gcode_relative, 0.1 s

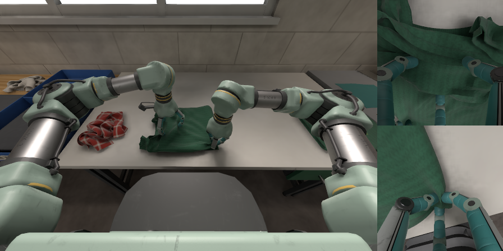R 400 -113 844, 0 0 -100, -80 -60 0, 4, tips 0 -10 145, 9 4 146, -9 4 147. L 484 90 864, 0 0 -100, 81 59 0, 81, tips 0 49 147, 42 -24 147, -42 -24 146. Base. Head 0 49. Camera 104 0 1298, 66 0 -75, 0 -100 0

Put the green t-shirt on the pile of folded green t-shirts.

T1 G91 G1 X-1.1 Y0.6 Z0.0 A0.0 B0.0 C0.0 S44.4
T2 G91 G1 X0.0 Y0.0 Z0.0 A0.0 B0.0 C0.0 S81.3
